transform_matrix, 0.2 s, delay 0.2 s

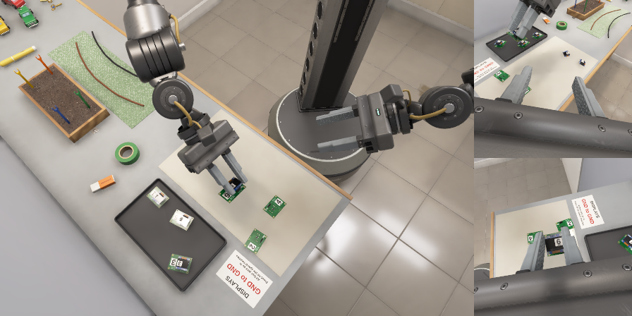R 610 -443 978, 58 49 -66, 68 -73 6, 26. L 528 -255 1015, -7 -90 -44, -97 16 -16, 63. Camera 845 -426 1556, -45 -2 -89, 5 100 -4
right matrix: 0.447 0.684 0.577 0.610 0.484 -0.727 0.487 -0.443 0.753 0.061 -0.655 0.978; gripper: 0.026
left matrix: -0.211 -0.975 -0.073 0.528 -0.416 0.157 -0.896 -0.255 0.884 -0.159 -0.439 1.015; gripper: 0.063

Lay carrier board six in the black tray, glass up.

right matrix: 0.655 0.455 0.603 0.661 0.359 -0.890 0.282 -0.487 0.665 0.032 -0.746 0.932; gripper: 0.000
left matrix: -0.210 -0.975 -0.074 0.528 -0.416 0.157 -0.896 -0.255 0.885 -0.158 -0.438 1.015
